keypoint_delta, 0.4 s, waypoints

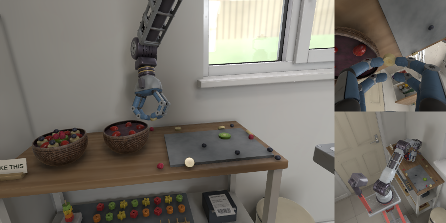R -63 213 613, 8 92 -39, 93 -21 -31, 21, tips 18 -20 131, 18 17 131, -18 15 129, -18 -14 129. Camera 329, -2 29 96, 100 5 0

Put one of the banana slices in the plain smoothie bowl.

R445503495520495493492501503t500502499i500497499m500501500r500500500
